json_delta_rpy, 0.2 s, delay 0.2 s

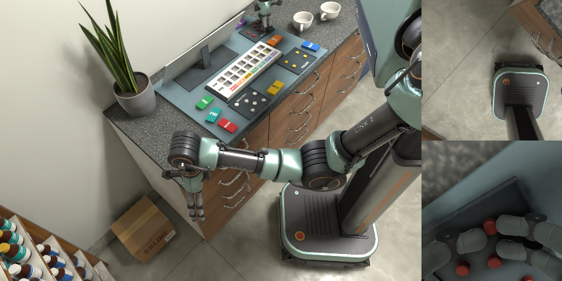R 330 -655 19, -1 5 -100, -31 95 5, 7, tips 0 -13 129, 12 12 130, -12 11 130. L 522 241 124, 0 0 -100, 0 -100 0, 126, tips 0 75 145, 12 -74 147, -12 -74 147. Base. Camera 358 592 918, 16 -55 -82, -99 -9 -13

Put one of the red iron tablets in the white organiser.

{"right": {"position": {"x": 0.8, "y": 2.9, "z": 20.0}, "rotation": {"roll": 0.1, "pitch": 0.1, "yaw": 0.9}, "grip": 0.03}}
